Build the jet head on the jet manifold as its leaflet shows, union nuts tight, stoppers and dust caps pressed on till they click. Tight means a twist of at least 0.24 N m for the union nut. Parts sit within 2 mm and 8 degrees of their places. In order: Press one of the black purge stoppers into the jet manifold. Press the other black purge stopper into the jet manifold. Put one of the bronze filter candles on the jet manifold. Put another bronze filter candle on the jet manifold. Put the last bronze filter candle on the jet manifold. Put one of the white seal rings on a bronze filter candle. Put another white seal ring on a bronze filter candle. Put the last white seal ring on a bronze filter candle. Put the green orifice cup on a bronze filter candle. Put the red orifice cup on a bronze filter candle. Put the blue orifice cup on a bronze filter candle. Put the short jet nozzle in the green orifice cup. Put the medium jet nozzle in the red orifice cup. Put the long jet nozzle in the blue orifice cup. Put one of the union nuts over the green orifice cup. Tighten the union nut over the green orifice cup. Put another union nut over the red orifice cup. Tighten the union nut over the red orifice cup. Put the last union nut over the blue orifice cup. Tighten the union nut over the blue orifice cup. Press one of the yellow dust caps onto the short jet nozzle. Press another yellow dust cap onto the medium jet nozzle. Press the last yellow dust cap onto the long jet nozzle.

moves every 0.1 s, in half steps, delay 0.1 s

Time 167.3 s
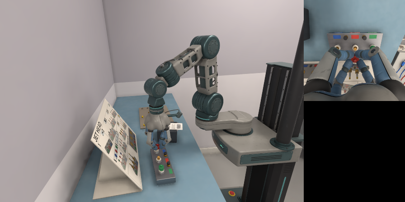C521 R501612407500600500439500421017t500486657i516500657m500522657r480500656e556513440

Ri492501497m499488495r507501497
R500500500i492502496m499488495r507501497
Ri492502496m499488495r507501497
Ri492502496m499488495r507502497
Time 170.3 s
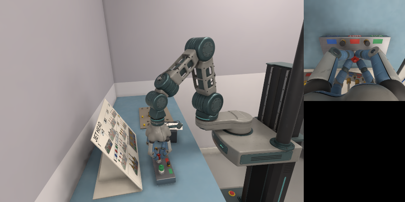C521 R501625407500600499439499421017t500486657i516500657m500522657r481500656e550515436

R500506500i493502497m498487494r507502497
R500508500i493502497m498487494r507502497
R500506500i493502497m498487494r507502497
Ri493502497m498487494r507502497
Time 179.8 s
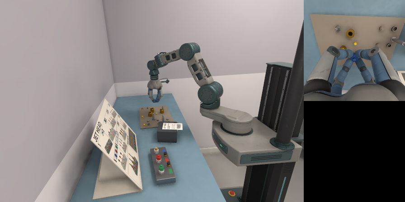C521 R501610542500600501440500420016t500483657i517500657m500517657r482500657e554522501

R496500385
R496500385
R498500384
R498500384
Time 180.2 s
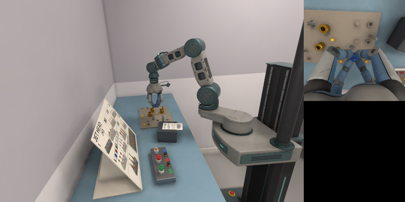C521 R500610518500600501439500420016t500483657i517500657m500517657r482500657e558516487

R497498386
R495498386
R496500385
R498500384
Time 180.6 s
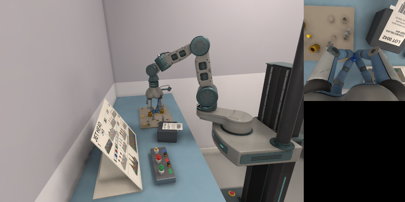C521 R499610494500600500439500420016t500483657i517500657m500517657r482500657e562514476

R497500386
R496500388
R497500386
R496500385
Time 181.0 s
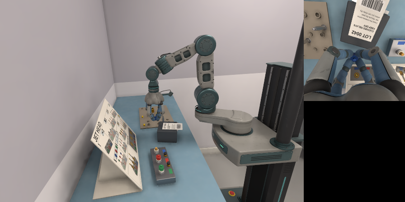C521 R499610469500600500439500420016t500483657i517500657m500517657r482500657e564513466

R496500385
R497502386
R499504388
R497506395
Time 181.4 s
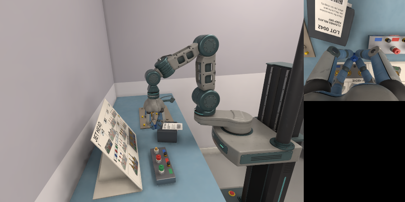C521 R498610445500600500439500420016t500483657i517500657m500517657r482500657e562513457

R497506416
R498506439
R499510456
R499512462
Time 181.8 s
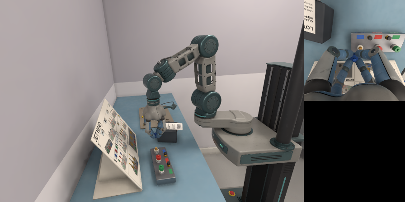C521 R498611428500600500439500420016t500483657i517500657m500518657r482500657e559513450

R499510474
R500506487r515500492
hold
hold
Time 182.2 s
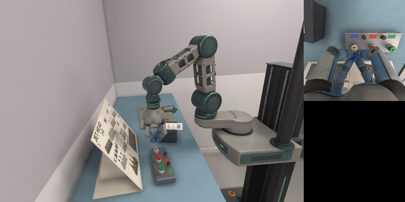C521 R498613423500600500440500420016t500483657i517500657m500518657r482500657e557513447

R500500500
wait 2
R500516500
R502534499
R502538499
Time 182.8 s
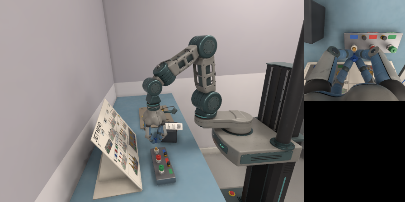C521 R498616423500600500440500420016t500483657i517500657m500518657r482500657e556513447

R500530500
R501522502
R501516502
R500508500
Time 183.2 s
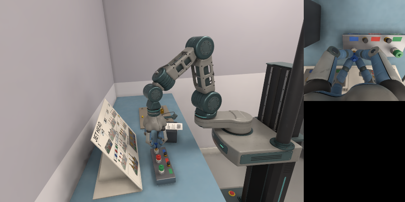C521 R498622423500600500440500420016t500483657i517500657m500517657r482500657e552514445

hold
hold
R500502500
R501506502
R501508502
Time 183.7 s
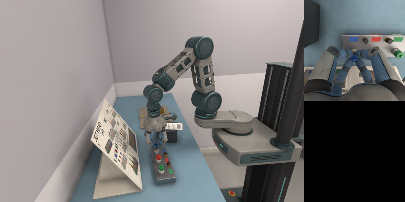C521 R498623423500600500440500420016t500483657i517500657m500517657r482500657e552514445

R500506500
R500506500t500509496i486500493m499485492r516500491
R500506500
hold
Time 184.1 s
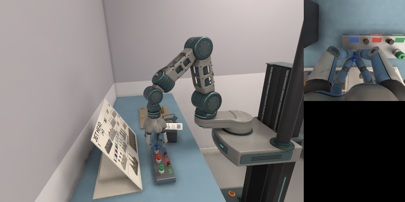C521 R498624423500600500440500420016t500483657i517500657m500518657r482500657e551514444

hold
hold
R500504500
R500506500
R500508500
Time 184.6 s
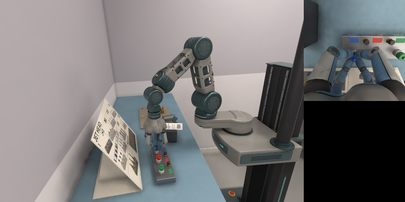C521 R498625423500600500440500420016t500483657i517500657m500518657r482500657e550514444

R500508500
hold
hold
hold
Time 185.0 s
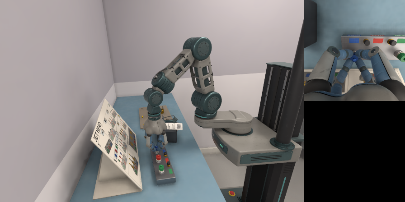C521 R498626423500600500440500420016t500483657i517500657m500517657r482500657e549515444

Rt500507497i489500494m499488494r512500494
Rt500502499i496500498m500496498r504500498
Rt500499500i501500500m500501500r499500500
Rt500497500i503500500m500503500r497500500
Rt500495500i505500500m500505500r495500500
Rt500493500i508500500m500507500r493500500
Rt500495500i506500500r495500500
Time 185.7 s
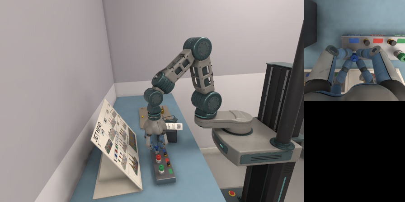C521 R498626423500600500440500420024t500478657i521500658m500521658r478500657e549515444

Rm500503500
Ri501500500
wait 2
R500488500
R500474503
